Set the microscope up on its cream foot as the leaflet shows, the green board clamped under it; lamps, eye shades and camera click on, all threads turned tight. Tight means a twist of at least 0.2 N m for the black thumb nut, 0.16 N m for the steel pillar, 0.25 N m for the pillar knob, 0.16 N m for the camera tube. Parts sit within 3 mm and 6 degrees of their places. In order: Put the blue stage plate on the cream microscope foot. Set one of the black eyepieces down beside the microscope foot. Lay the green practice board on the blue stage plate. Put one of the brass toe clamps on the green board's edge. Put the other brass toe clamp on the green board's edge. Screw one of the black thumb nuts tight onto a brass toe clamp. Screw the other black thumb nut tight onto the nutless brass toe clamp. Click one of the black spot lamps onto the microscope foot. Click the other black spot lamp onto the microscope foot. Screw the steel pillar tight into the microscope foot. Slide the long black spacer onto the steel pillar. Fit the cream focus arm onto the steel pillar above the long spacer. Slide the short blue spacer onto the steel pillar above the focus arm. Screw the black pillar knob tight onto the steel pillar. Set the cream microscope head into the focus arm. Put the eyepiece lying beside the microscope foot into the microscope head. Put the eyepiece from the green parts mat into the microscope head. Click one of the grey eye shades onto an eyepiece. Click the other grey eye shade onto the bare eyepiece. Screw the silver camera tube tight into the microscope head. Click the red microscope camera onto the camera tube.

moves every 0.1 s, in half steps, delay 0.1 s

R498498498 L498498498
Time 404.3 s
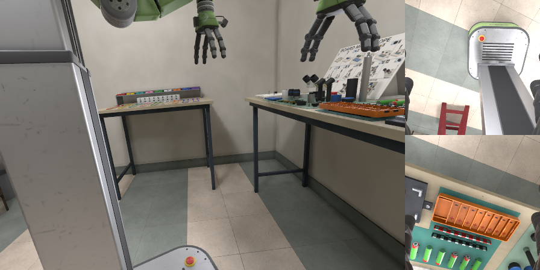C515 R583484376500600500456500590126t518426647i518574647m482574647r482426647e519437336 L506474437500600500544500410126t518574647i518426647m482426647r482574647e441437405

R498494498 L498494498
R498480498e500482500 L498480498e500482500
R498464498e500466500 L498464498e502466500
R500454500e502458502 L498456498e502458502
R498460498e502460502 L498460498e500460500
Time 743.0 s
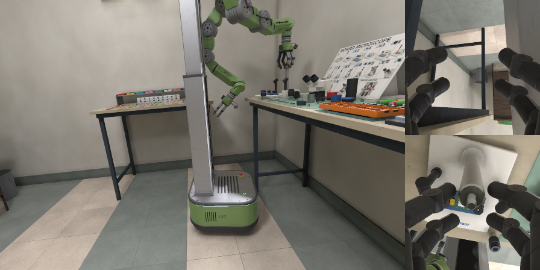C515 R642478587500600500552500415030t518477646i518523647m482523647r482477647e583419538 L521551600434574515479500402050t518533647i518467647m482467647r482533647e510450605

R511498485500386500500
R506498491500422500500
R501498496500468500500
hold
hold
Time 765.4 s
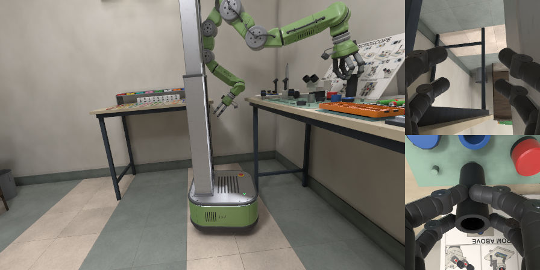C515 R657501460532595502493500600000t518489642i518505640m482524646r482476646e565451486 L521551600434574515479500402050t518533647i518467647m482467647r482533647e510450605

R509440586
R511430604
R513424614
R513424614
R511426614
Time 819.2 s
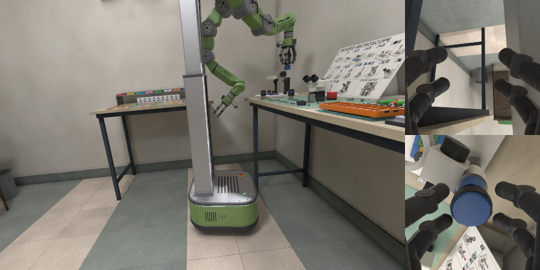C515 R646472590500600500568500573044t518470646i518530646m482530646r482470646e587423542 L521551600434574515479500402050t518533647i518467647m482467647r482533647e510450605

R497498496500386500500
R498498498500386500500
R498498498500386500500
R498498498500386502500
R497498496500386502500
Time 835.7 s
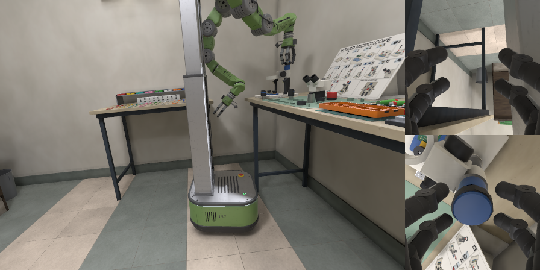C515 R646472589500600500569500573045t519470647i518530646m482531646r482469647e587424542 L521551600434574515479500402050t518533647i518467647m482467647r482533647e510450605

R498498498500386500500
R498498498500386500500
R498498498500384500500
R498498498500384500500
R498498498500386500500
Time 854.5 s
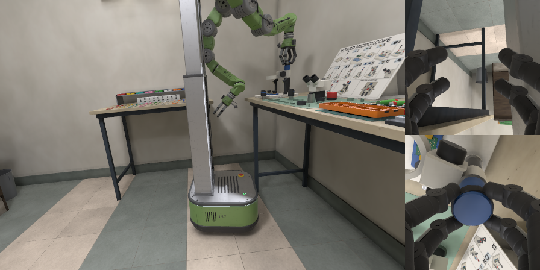C515 R646473589500600500591500542021t518481646i518518646m482519646r482483645e587424541 L521551600434574515479500402050t518533647i518467647m482467647r482533647e510450605

R496496501500512500500t499530484i503460476m503461476r503536478
Ri503459476m503465479r503534480
R498498498500500500500i503459476m503465479r503534480
Ri503459476m503466480r503534480
Ri503459476m503466480r503534480
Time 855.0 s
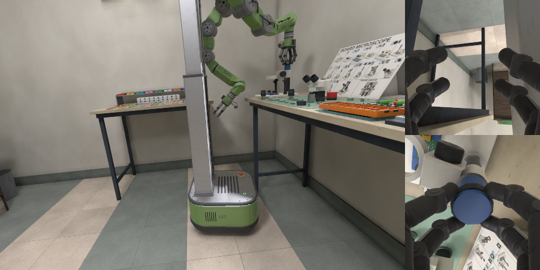C515 R646473589500600501592500540024t519480646i518520646m482515645r482484645e587424541 L521551600434574515479500402050t518533647i518467647m482467647r482533647e510450605

Ri503459476m503466480r503534480
R496498501t499527487i503464481m503470484r503530484
R496496501500506498500t499512496i501483494m501487495r501513495
R495496503500508498500t500499500i500500501m500500501r500500501
Rt500499500i500501500m500501500r500499500
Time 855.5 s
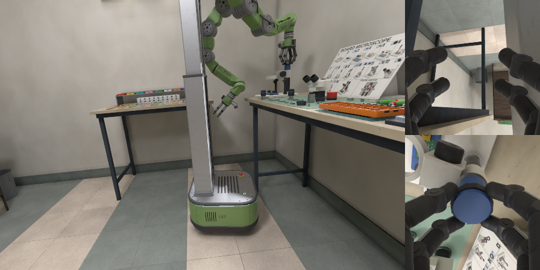C515 R646472589500600501593499538027t519478646i518520647m482516645r482483646e587425541 L521551600434574515479500402050t518533647i518467647m482467647r482533647e510450605

R495496503498504500500t500499500i500501500m500501500r500499500
R495498503t500499499i500501499m500501499r500498499
Rt500497499i500504499m500504499r500495499
Rt499494500i500507500m500510500r500489500
Rt499494500m500512501r500488500
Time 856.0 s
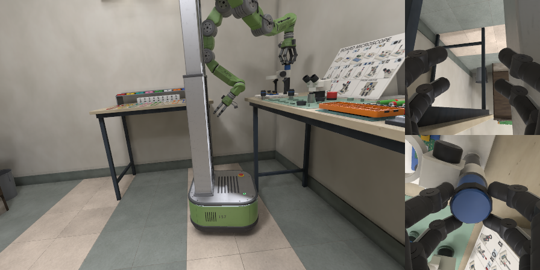C515 R646472589500600500593500536034t519474646i518524646m482520645r482480645e587424541 L521551600434574515479500402050t518533647i518467647m482467647r482533647e510450605

Rt499498501i500503501m500511502r500490501
Ri500501500m500504501r500497501
Rm500500501r500501501
R499498496t500501500m500498500
R497486496
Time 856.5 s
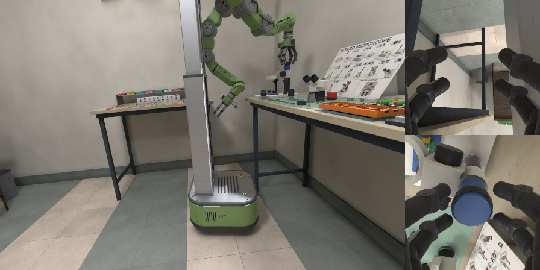C515 R646472590500600500593500536041t518471647i518529647m482529647r482471647e587424542 L521551600434574515479500402050t518533647i518467647m482467647r482533647e510450605

R498472498
R498464498
R498466498
R498476498
R497490496
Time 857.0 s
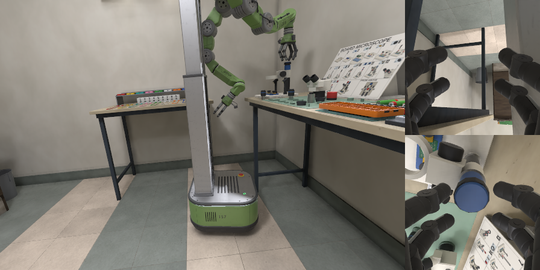C515 R646465590500600500593500536041t518472647i518529647m482529647r482472647e588422542 L521551600434574515479500402050t518533647i518467647m482467647r482533647e510450605

hold
hold
R498498498
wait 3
R498500498
hold
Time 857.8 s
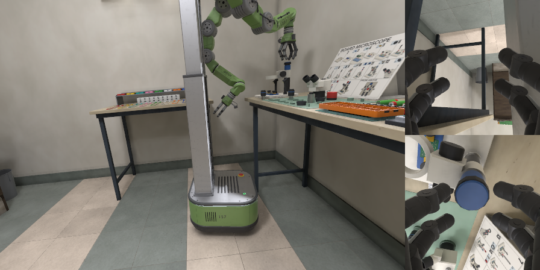C515 R646465590500600500593500536041t518472647i518529647m482529647r482472647e588421542 L521551600434574515479500402050t518533647i518467647m482467647r482533647e510450605

hold
hold
R500498467500488500500t500496500i500504500m500504500r500496500
R503498434500476500500t500490500i500510500m500510500r500490500
R507500403500466500500t500486500i500514500m500514500r500486500
R509500384500458500500m500511500e489520435 Le500502500
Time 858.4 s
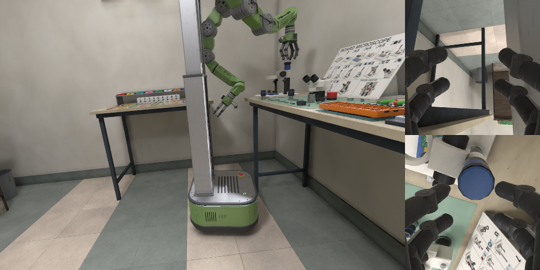C515 R646465583500600500590500544048t518468647i518532647m482532647r482468647e587425538 L521551600434574515479500402050t518533647i518467647m482467647r482533647e510450605

R509500374500452502500e484500430 Le500502502
R511500371498452502500e482484430 Le502500502
R511500373498452500500e483484434 Le500500502
R510500376498452500500e483490438 Le500500502
R509508374498450500500
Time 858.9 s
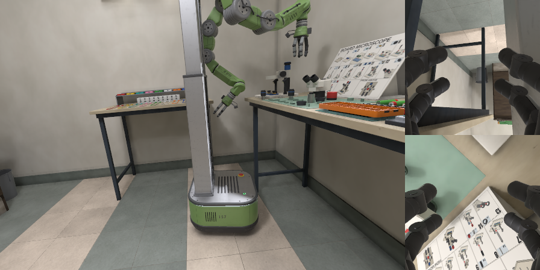C515 R650465548501600501560499580070t518457647i518543647m482543647r482457647e582426517 L521551600434574515479500402050t518533647i518467647m482467647r482533647e510450605

R510520376498450500500
R511542383498450500500
R508560390498450500500
R508570400498452500500
R506574409498456500500
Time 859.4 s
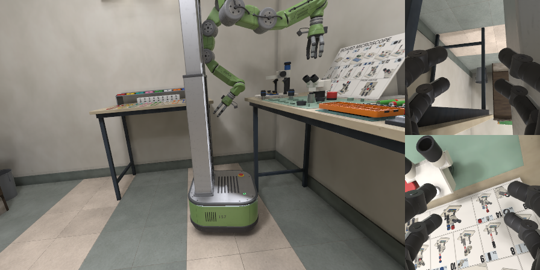C515 R653475517500600501518499598070t518457647i518543647m482543647r482457647e579431504 L521551600434574515479500402050t518533647i518467647m482467647r482533647e510450605

R506562427498464498500
R503544446500474498500
R500522471500486498500
R498506490
hold
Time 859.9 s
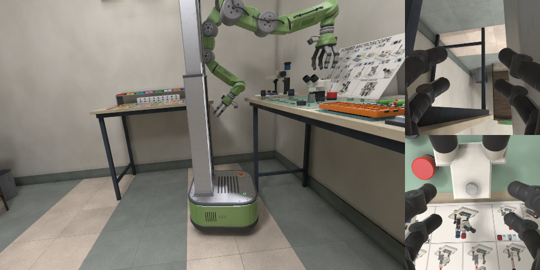C515 R655487502500600501493499600070t518457647i518543647m482543647r482457647e578434499 L521551600434574515479500402050t518533647i518467647m482467647r482533647e510450605

hold
hold
hold
R500524500
R502552502
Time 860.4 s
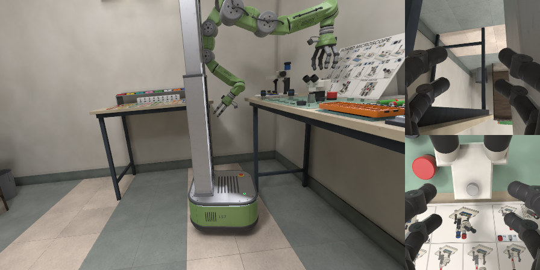C515 R654488502500600500493500600070t518457647i518543647m482543647r482457647e578434499 L521551600434574515479500402050t518533647i518467647m482467647r482533647e510450605

R500568502
R498568500
R498558500
R498542500
R496524501
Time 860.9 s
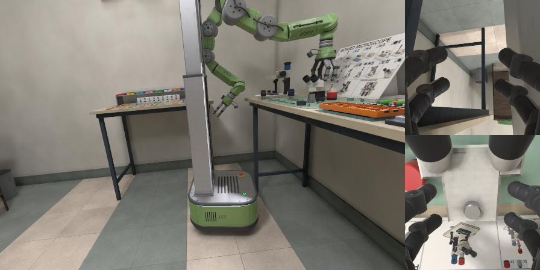C515 R655504502500600500494500600070t518457647i518543647m482543647r482457647e578439499 L521551600434574515479500402050t518533647i518467647m482467647r482533647e510450605

hold
R498498500500498500500
hold
hold
Rt500503500i500497500m500497500r500503500
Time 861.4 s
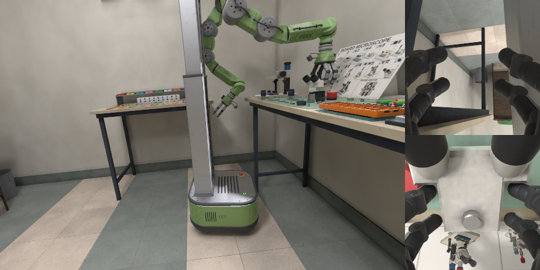C515 R655507503500600500493500600070t518457647i518543647m482543647r482457647e578439499 L521551600434574515479500402050t518533647i518467647m482467647r482533647e510450605

Rt500508500i500492500m500492500r500508500
Rt500512500i500488500m500488500r500512500
Rt500503500i500495500m500495500r500505500
Rt500514497i500480496m500480496r500520496
Rt500526492i500464487m500464487r500537487
R498496500t500534487i500454480m500454480r500547479
R498480500t500533488i500456481r500546480
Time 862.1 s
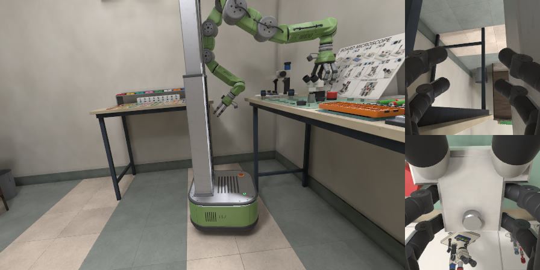C515 R655507502500600500493500600052t518465646i518534646m482534646r482465647e578439499 L521551600434574515479500402050t518533647i518467647m482467647r482533647e510450605

R498464500m500456481
R500452500
R498450500
R498464500
R498484500
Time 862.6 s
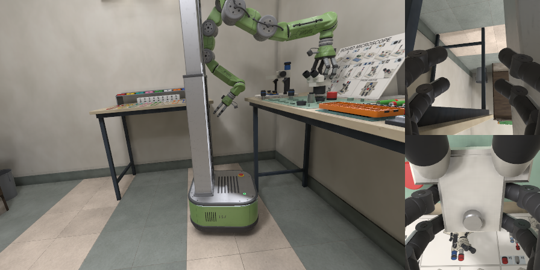C515 R655498503501600500493500600051t518466646i518534646m482533646r482466646e577438499 L521551600434574515479500402050t518533647i518467647m482467647r482533647e510450605

hold
hold
hold
R487482527
R475466556
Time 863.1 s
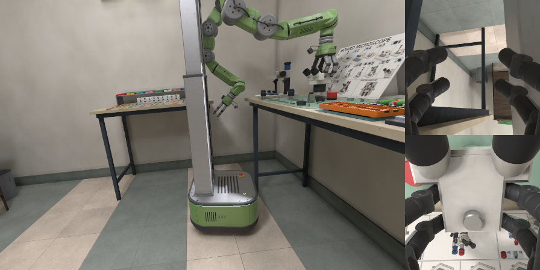C515 R655498503500600500493500600051t518466646i518533646m482533646r482466646e577438500 L521551600434574515479500402050t518533647i518467647m482467647r482533647e510450605

R465454587
R458446606498500502500
R454442615
R454440615501500504500
R456440615
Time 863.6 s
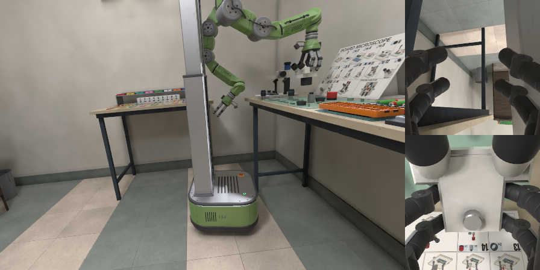C515 R645486528500600499493501600051t518466646i518534646m482533646r482466646e571436509 L521551600434574515479500402050t518533647i518467647m482467647r482533647e510450605

R456442615
R454442615
R452440616501500504500
R452440616
R454440613
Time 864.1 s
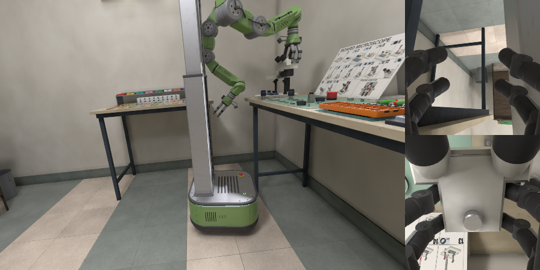C515 R634471559499600499493501600051t518466646i518534646m482533646r482466646e571429522 L521551600434574515479500402050t518533647i518467647m482467647r482533647e510450605

R453444612
R456450607
R466474582
R476500554503500504500
R486506523
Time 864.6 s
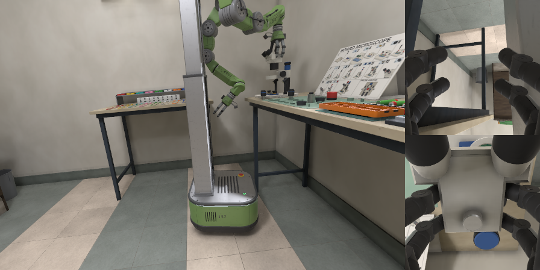C515 R623462586498600499493501600051t518466646i518534646m482534646r482466646e572423536 L521551600434574515479500402050t518533647i518467647m482467647r482533647e510450605

Re493474497 Le500500502
hold
hold
hold
R498508502500502500500
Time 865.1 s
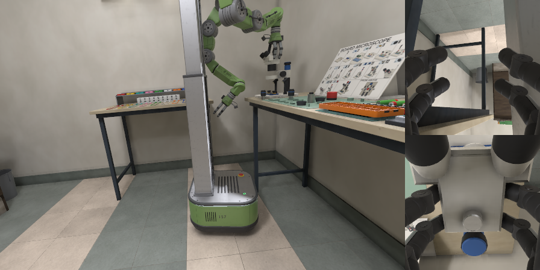C515 R623463588497600500493500600051t518466646i518534646m482534646r482466646e571420535 L521551600434574515479500402050t518533647i518467647m482467647r482533647e510450605

R499520504500506502500
R498526502500506502500
R498522502500506500500
R496522499
R498518498
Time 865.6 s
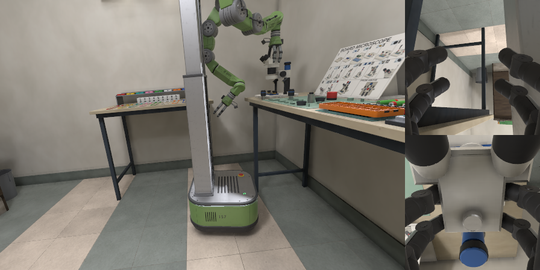C515 R623469589497600500497500600051t518466646i518534646m482534646r482466646e571423536 L521551600434574515479500402050t518533647i518467647m482467647r482533647e510450605

R497510496502500502500
hold
hold
hold
R498496498
